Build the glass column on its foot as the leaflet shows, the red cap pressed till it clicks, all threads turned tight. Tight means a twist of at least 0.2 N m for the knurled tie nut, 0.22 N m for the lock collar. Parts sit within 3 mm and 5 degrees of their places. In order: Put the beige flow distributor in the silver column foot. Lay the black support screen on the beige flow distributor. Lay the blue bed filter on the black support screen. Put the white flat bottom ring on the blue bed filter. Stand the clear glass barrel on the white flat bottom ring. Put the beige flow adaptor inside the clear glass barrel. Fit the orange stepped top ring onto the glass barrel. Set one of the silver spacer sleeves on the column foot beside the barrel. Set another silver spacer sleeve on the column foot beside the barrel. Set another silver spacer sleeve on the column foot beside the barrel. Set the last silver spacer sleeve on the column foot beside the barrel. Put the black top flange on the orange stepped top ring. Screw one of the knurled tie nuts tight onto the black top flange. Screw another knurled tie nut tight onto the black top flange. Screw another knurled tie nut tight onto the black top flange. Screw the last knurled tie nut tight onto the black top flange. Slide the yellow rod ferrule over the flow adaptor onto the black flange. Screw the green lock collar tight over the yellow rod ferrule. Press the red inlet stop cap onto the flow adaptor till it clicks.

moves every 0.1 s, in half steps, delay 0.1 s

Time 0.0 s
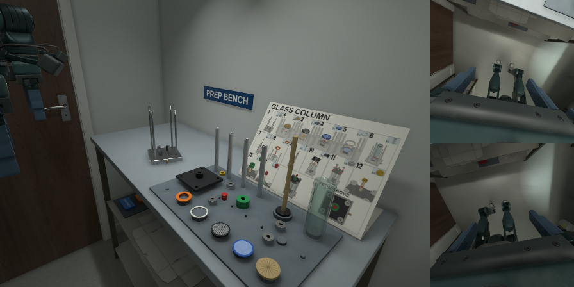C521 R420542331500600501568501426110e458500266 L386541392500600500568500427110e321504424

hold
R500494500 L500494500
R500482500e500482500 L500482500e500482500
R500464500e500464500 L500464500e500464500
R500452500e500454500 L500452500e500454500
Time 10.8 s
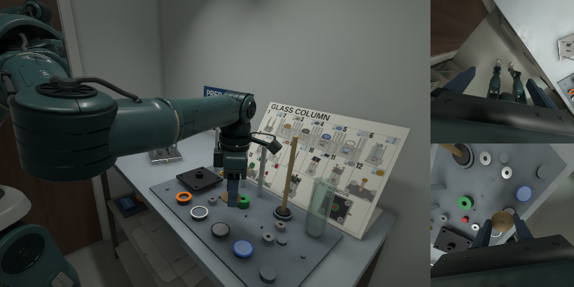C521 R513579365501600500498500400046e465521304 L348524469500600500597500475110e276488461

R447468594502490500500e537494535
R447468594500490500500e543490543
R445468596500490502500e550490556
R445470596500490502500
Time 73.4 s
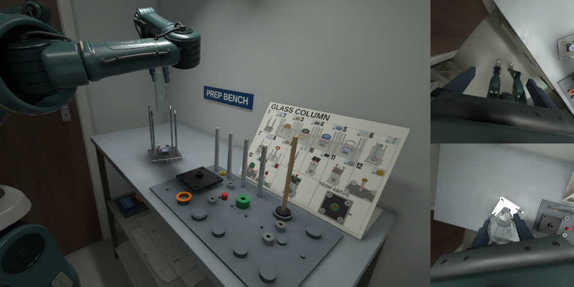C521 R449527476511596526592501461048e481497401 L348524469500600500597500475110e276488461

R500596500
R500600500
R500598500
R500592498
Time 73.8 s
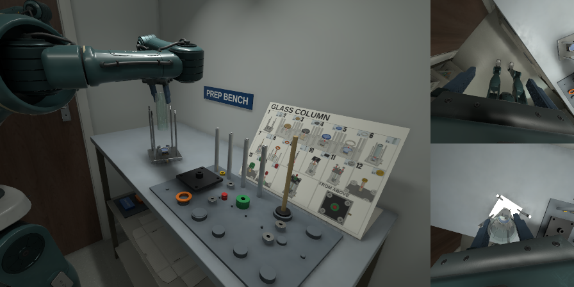C521 R449548477511596526592501461048e483505399 L348524469500600500597500475110e276488461

R500580498
R500562500
R500542500
R500528500
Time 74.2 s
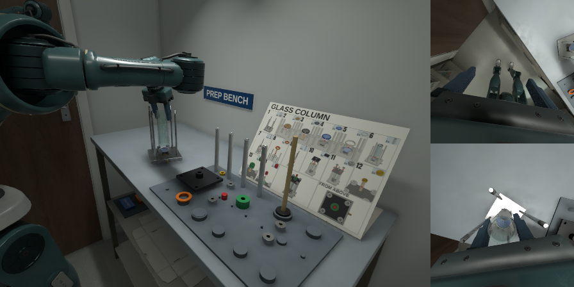C521 R449563477511596526592501461048e484512398 L348524469500600500597500475110e276488461

R500522500e500502500
hold
R500502500
hold
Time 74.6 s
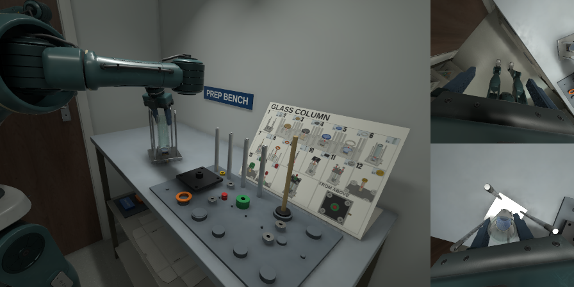C521 R449567477511596526592501461048e484514398 L348524469500600500597500475110e276488461

hold
R500500500500500500515
hold
hold
hold
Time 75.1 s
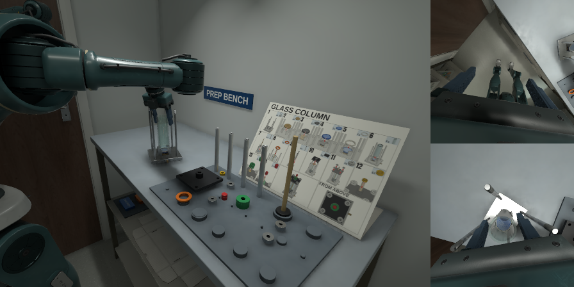C521 R449567477511596527592501461063e484514398 L348524469500600500597500475110e276488461

R500494498
R498484498
R500464500
R500442500
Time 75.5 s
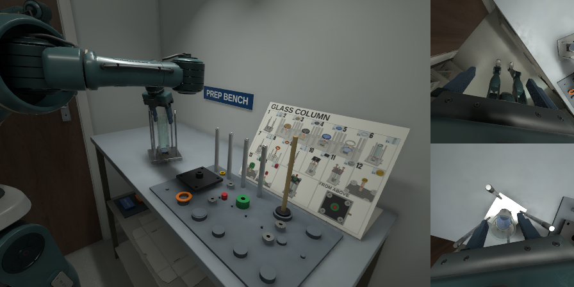C521 R449565476511596526592501461063e484513398 L348524469500600500597500475110e276488461

R504422496
R512406488
R531412471498506502500
R552436450498516504500
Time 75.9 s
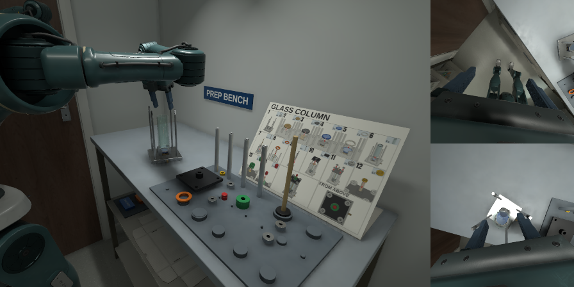C521 R450548475511596527592501461063e484508397 L348524469500600500597500475110e276488461

R570466434496522504496
R580486423496526504500
R581496421496528506496
R579500421496526506500
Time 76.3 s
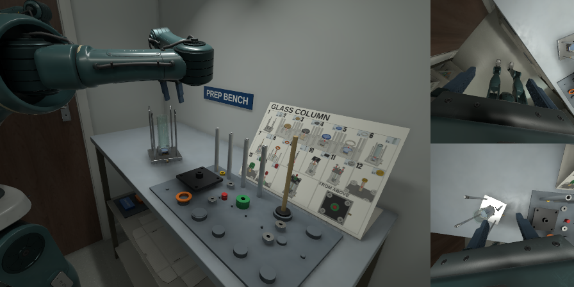C521 R465541461511597523584503446055e490505383 L348524469500600500597500475110e276488461

R579500421496526506496
R580500423496526506500
R580498423494528504496
R582498423494528504500
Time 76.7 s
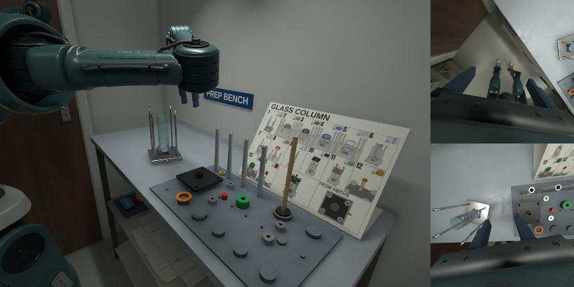C521 R483541444511598518572505431047e492507365 L348524469500600499597500475110e276488461

R582498423496528506496
R581498421496526506500
R577500421496526506500
R578500423496526504500
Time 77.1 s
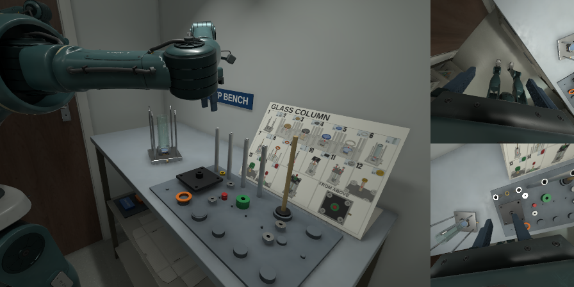C521 R500540428510599513557506418043e491507349 L348524469500600500597500475110e276488461

R580498423496528504500
R580498423494526506500e491506464
R580498423494526506497e493508472
R580498423496526504500e495506476
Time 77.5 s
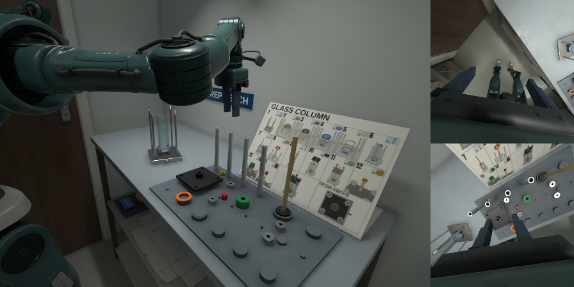C521 R517540411507599508539505408043e489508339 L348524469500600500597500475110e276488461

R580498423496528504500e493502480
R578500423496528504500e496500488
R578500423496526504500e500500496
R580498423496526504500e502498508
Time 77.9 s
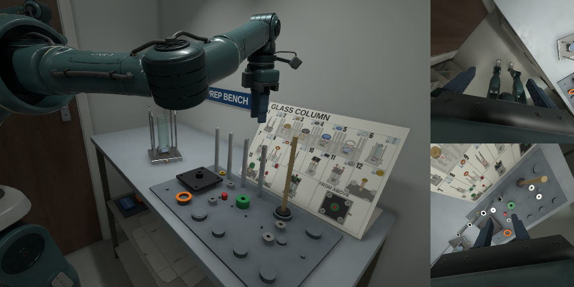C521 R534540395505600505520504402040e488509335 L348524469500600500597500475110e276488461

R574498428496524506500e507498516
R564498440496522504500
R551498454496516502500
R533498469496510500500
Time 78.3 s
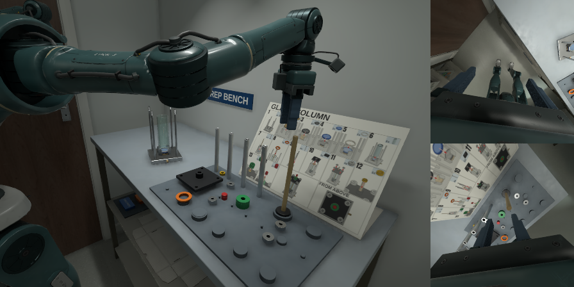C521 R549540380501600502503502400040e488508338 L348524469500600500597500475110e276488461

R517500483498506500500
hold
R502500500
hold
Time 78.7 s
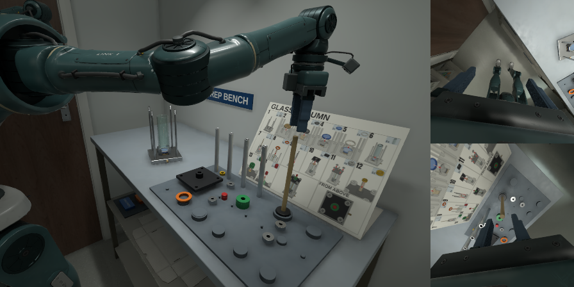C521 R552540377500600501499501400040e489508341 L348524469500600500597500475110e276488461

hold
R498508500
R498518500
R498528498
R498534500
